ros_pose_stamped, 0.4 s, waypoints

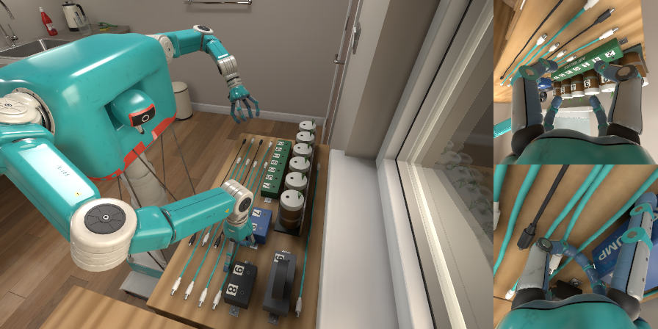R 467 -163 0, -1 1 -100, 99 -11 -1, 1, tips 0 -8 112, 92 0 112, 0 7 112, -90 0 114. L 360 307 158, 47 -37 -80, 5 92 -39, 72, tips 0 43 123, 42 0 123, 0 -42 123, -42 0 123. Base. Camera 628 -539 672, -24 72 -66, 96 29 -4
right_pose: {position: {x: 0.4672, y: -0.1633, z: 0.0004}, orientation: {x: -0.744, y: -0.668, z: 0.002, w: 0.005}}
right_gripper: {position: 0.0012}
right_thumb: {thumb_x: 0.0000, thumb_y: -0.0075, thumb_z: 0.1117}
right_index: {index_x: 0.0918, index_y: 0.0000, index_z: 0.1125}
right_middle: {middle_x: 0.0000, middle_y: 0.0070, middle_z: 0.1121}
right_ring: {ring_x: -0.0901, ring_y: 0.0000, ring_z: 0.1136}
left_pose: {position: {x: 0.3597, y: 0.3067, z: 0.1576}, orientation: {x: -0.025, y: 0.949, z: -0.201, w: 0.243}}
left_gripper: {position: 0.0718}
left_thumb: {thumb_x: 0.0000, thumb_y: 0.0429, thumb_z: 0.1230}
left_index: {index_x: 0.0423, index_y: 0.0000, index_z: 0.1230}
left_middle: {middle_x: 0.0000, middle_y: -0.0423, middle_z: 0.1230}
left_ring: {ring_x: -0.0424, ring_y: 0.0000, ring_z: 0.1230}
base: {forward: 0.0000, left: 0.0000, turn_left: 0.000}

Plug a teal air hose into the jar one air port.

right_pose: {position: {x: 0.4683, y: -0.1641, z: 0.0068}, orientation: {x: -0.747, y: -0.665, z: 0.002, w: 0.006}}
right_gripper: {position: 0.0000}
right_thumb: {thumb_x: 0.0000, thumb_y: 0.0001, thumb_z: 0.1063}
right_index: {index_x: 0.0864, index_y: 0.0000, index_z: 0.1169}
right_middle: {middle_x: 0.0000, middle_y: -0.0050, middle_z: 0.1026}
right_ring: {ring_x: -0.0850, ring_y: 0.0000, ring_z: 0.1176}
left_pose: {position: {x: 0.3602, y: 0.3065, z: 0.1574}, orientation: {x: -0.025, y: 0.949, z: -0.201, w: 0.242}}
left_thumb: {thumb_x: 0.0000, thumb_y: 0.0428, thumb_z: 0.1230}
left_index: {index_x: 0.0427, index_y: 0.0000, index_z: 0.1230}
left_middle: {middle_x: 0.0000, middle_y: -0.0427, middle_z: 0.1230}
left_ring: {ring_x: -0.0427, ring_y: 0.0000, ring_z: 0.1230}
base: {forward: 0.0001, left: 0.0000, turn_left: 0.000}
